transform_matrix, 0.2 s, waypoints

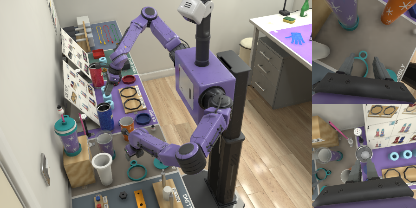R 488 -246 1064, 42 -1 -91, 0 -100 1, 20. L 436 82 884, 13 -40 -91, -95 -32 1, 55. Base. Camera 547 1139 2019, -18 -77 -62, -96 27 -6
right matrix: 0.907 0.000 0.422 0.488 0.002 -1.000 -0.006 -0.246 0.422 0.006 -0.907 1.064; gripper: 0.020
left matrix: 0.297 -0.946 0.127 0.436 -0.856 -0.323 -0.403 0.082 0.423 0.011 -0.906 0.884; gripper: 0.055
base: 0.000 0.000 0.000

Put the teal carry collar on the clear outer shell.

right matrix: 0.907 0.000 0.422 0.487 0.003 -1.000 -0.006 -0.246 0.422 0.007 -0.907 1.065
left matrix: 0.286 -0.949 0.134 0.436 -0.860 -0.316 -0.401 0.079 0.423 -0.001 -0.906 0.864
